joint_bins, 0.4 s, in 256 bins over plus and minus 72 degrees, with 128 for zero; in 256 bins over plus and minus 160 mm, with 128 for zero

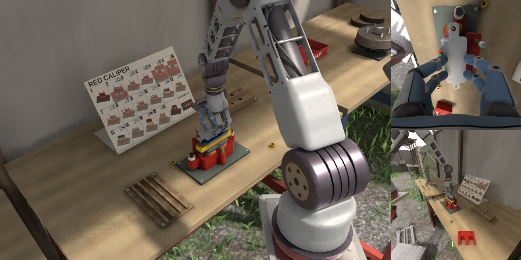R joints 68 41 108 0 31 -19, 399 -496 973, 0 -1 -100, 66 -75 1, 29, tips 18 -22 146, 18 22 146, -18 23 146, -18 -25 147. Torso joints 548. Base. Camera 420 529 1752, 4 -79 -61, -100 -1 -5

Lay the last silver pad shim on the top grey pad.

128 129 128 128 128 128 28 128 128 128 128 128 128 128 128 128 128 128 128 128 128 128 128
